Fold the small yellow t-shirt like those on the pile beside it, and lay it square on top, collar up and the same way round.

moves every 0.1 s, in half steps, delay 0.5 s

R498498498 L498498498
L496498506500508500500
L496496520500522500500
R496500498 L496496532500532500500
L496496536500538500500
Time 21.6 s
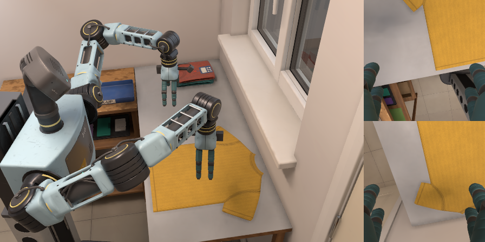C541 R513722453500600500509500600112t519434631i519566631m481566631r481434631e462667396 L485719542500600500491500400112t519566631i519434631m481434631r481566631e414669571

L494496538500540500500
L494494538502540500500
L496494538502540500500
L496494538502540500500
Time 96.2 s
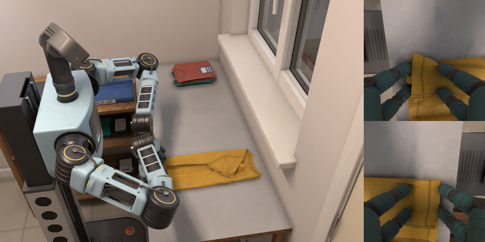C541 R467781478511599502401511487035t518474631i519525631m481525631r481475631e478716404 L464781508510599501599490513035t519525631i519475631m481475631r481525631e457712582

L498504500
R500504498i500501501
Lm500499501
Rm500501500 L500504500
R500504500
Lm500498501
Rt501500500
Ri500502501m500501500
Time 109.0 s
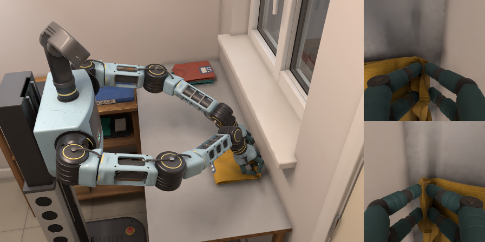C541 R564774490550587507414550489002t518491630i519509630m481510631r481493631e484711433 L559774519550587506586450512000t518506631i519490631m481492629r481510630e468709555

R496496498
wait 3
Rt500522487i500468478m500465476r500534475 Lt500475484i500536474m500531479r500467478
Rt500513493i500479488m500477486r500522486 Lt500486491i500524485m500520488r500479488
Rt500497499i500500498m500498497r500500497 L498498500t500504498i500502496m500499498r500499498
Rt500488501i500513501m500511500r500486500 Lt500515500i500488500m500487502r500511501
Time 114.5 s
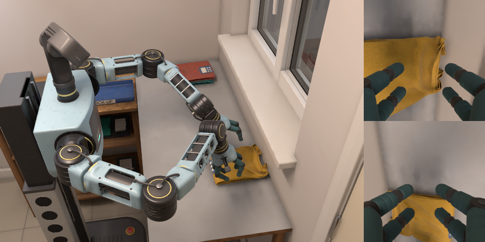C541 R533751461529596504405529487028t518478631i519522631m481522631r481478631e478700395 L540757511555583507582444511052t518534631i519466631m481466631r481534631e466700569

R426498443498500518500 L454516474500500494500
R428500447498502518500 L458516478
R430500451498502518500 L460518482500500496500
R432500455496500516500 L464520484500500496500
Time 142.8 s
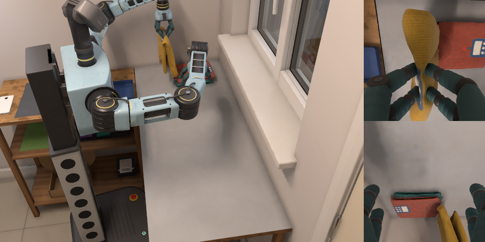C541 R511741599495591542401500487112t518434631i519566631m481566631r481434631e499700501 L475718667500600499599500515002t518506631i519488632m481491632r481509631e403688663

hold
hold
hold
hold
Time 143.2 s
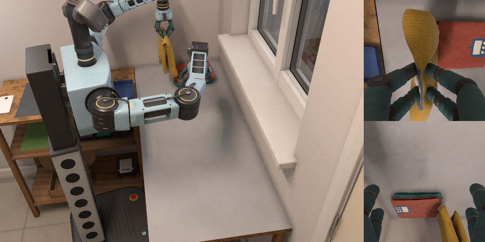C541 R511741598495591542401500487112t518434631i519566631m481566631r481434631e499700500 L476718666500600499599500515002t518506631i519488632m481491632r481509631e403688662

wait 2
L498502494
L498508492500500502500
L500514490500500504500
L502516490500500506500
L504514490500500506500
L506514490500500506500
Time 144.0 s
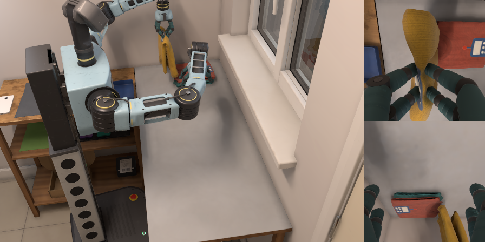C541 R511741598495591542401500487112t518434631i519566631m481566631r481434631e499700500 L476718666500600499599500515002t518506631i519488632m481491632r481509631e403688663

L508514492
L514514496500502504500
L520512498500502504500
L528510500
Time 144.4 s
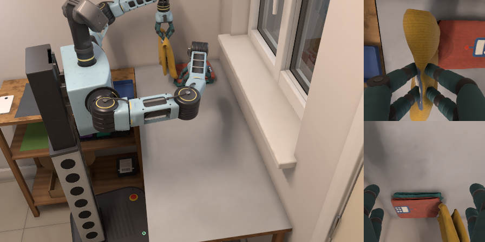C541 R511741598495591542401500487112t518434631i519566631m481566631r481434631e499700500 L476721665498600499599502515002t518506631i519488632m481491632r481509631e404689662

L532510502
L534508502
L536508502
L536508502
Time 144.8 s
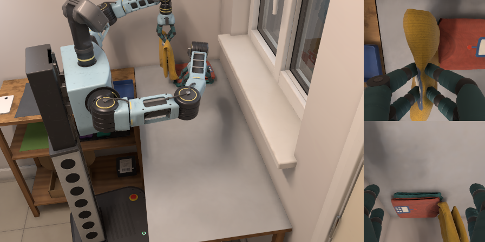C541 R511741598495591542401500487112t518434631i519566631m481566631r481434631e499700500 L478724665495600499599506514001t518506631i519488632m481491632r481509631e407689662

L536508504502500498500
L536508504
L536508504502500496500
L536508502
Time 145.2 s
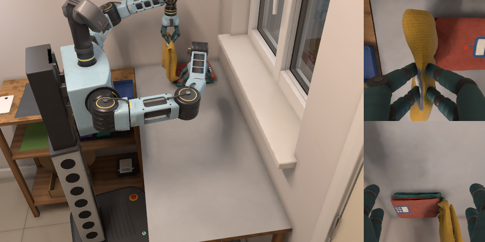C541 R511741598495591542401500487112t518434631i519566631m481566631r481434631e499700500 L484725666494600499599506514001t518506631i519488632m481491632r481509631e413689661

L534510502502500494500
L532510502
L530512502
L530512502500500496500
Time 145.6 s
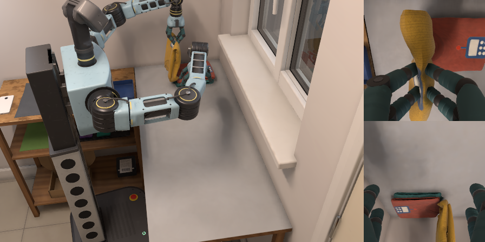C541 R511741598495591542401500487112t518434631i519566631m481566631r481434631e499700500 L490727667494600499599506514001t518506631i519488632m481491632r481509631e419688659

L528514502500500494500
L526512502502500494500
L524512502502500494500
L524512500
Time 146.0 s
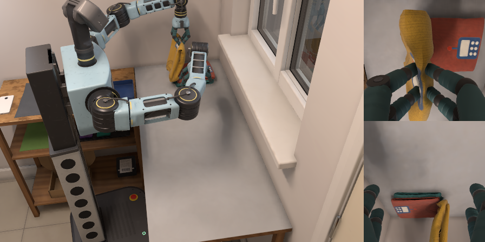C541 R511741598495591542401500487112t518434631i519566631m481566631r481434631e499700500 L496729668497600500599503514002t518506631i519488632m481491632r481509631e424689657

L522514500500500496500
L520514500502500496500
L516512500502500496500
L514510500502500496500
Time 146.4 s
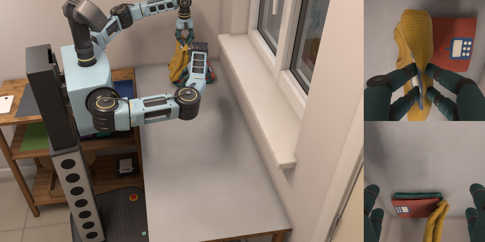C541 R511741598495591542401500487112t518434631i519566631m481566631r481434631e499700500 L501732668499600500599501514002t518506631i519488632m481491632r481509631e427689656

L512510500500500496500
L512508498500500496500
L508506498
hold
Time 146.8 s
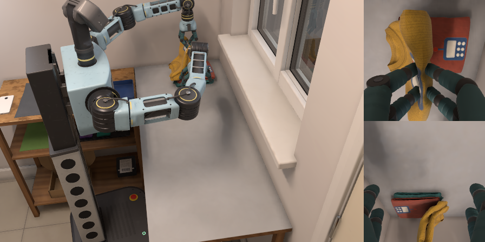C541 R511741598495591542401500487112t518434631i519566631m481566631r481434631e499700500 L505734669501600500599499514002t518506631i519488632m481491632r481509631e430690655

hold
hold
hold
hold
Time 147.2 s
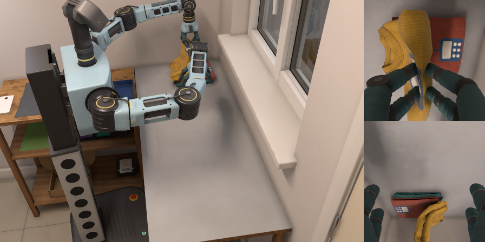C541 R511741598495591542401500487112t518434631i519566631m481566631r481434631e499700500 L508736669503600500599497514002t518506631i519488632m481491632r481509631e431691654

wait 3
L502498498500500498500
L506498498502500496500
L510498498502500494500
L514498498502500492500
L516500498502500490500e504494496
L518502498502500490500e504496496
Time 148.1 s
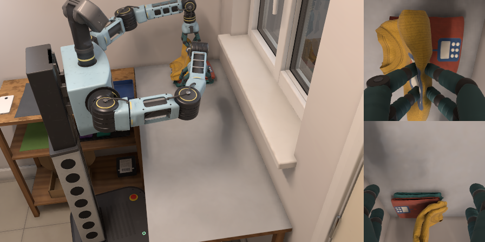C541 R511741598495591542401500487112t518434631i519566631m481566631r481434631e499700500 L508737670504600500599496515002t518506631i519488632m481491632r481509631e431691654

L518504498502498488500
L518504498502498488500
L516508500502500488500
L516510500500500488500
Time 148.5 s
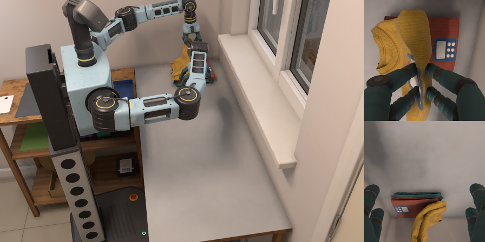C541 R511741598495591542401500487112t518434631i519566631m481566631r481434631e499701500 L511737670508600501599492514002t518506631i519488632m481491632r481509631e431691654

L514510500500500488500
L512510498502500490500
L510510498502500490500
L508508498502500492500
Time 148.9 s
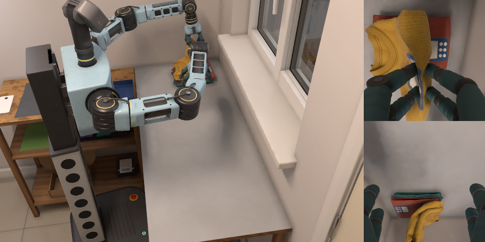C541 R511741598495591542401500487112t518434631i519566631m481566631r481434631e499701500 L514738670514599502598485515002t518506631i519489632m481491632r481509631e431691654

hold
L500502498
hold
hold
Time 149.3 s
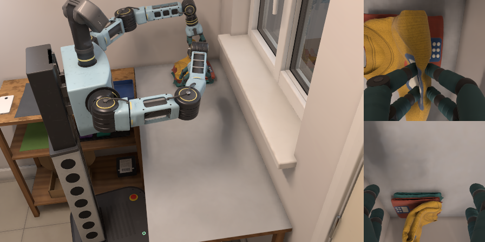C541 R511741598495591542401500487112t518434631i519566631m481566631r481434631e499701500 L517740670521598503597479515002t518506631i519489632m481491632r481509631e430692654

hold
hold
hold
hold
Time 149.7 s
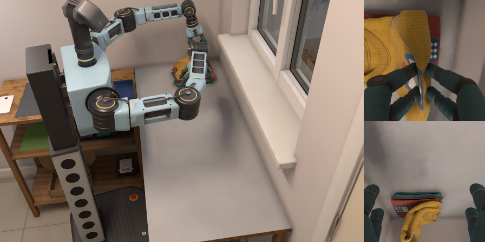C541 R511741598495591542401500487112t518434631i519566631m481566631r481434631e499701500 L518741671522597503596478515002t518506631i519489632m481491632r481509631e430693655

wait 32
L502502498
L504506498500500498500
L508512498
L510516498500500496500
L512520498
L512522498502500496500
L512524498502502496500
L512526498
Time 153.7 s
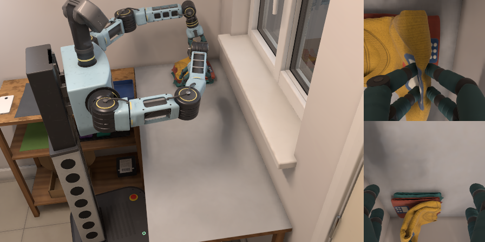C541 R511741598495591542401500487112t518434631i519566631m481566631r481434631e499701500 L519743671523597503596477515002t518506631i519489632m481491632r481509631e430693654

L514528500500500496500
L514530500500500496500
L514532500
L512532500502500496500
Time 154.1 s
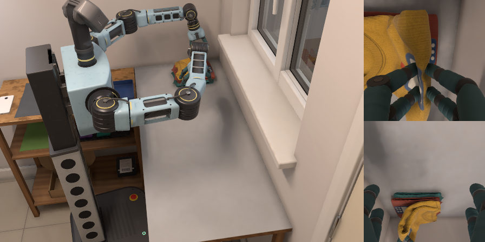C541 R511741598495591542401500487112t518434631i519566631m481566631r481434631e499701500 L521747671525597503596475514002t518506631i519489632m481491632r481509631e432695654

L512534500
L510532500
L510532500500500498500
L508530498
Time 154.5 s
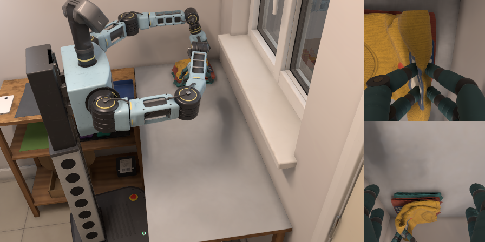C541 R511741598495591542401500487112t518434631i519566631m481566631r481434631e499701500 L524752671526597503595474514002t518506631i519489632m481491632r481509631e434697652

L508528500
L506526500
L504524498
L502518498
